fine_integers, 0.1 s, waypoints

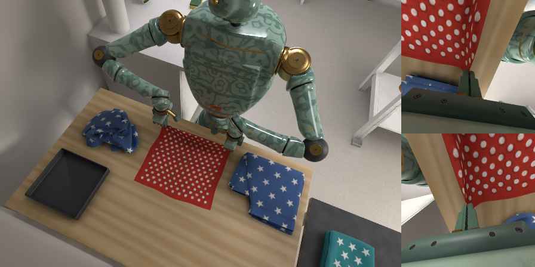R 274 -203 60, -3 0 -100, 100 -1 -3, 2. L 267 127 59, -4 0 -100, -100 0 4, 2. Base. Camera 827 155 1090, -48 -15 -86, -38 92 5
27405,-20323,5981,-22106,-21964,297,194,26702,12671,5935,22071,-22007,-414,192,0,0,0

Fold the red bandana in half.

28399,-20307,7205,-22247,-22106,-129,0,27601,12671,7126,22170,-22224,-53,0,40,-51,5
